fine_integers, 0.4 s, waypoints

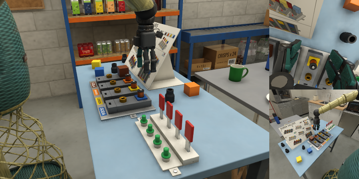R 706 -204 124, 0 0 -100, 4 -100 0, 71. Base. Camera 445 -998 405, 23 88 -42, 96 -27 -4
70569,-20402,12436,31403,618,32,7127,0,0,0

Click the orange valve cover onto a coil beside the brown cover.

80823,-30417,10284,31393,752,12,7425,1,0,0
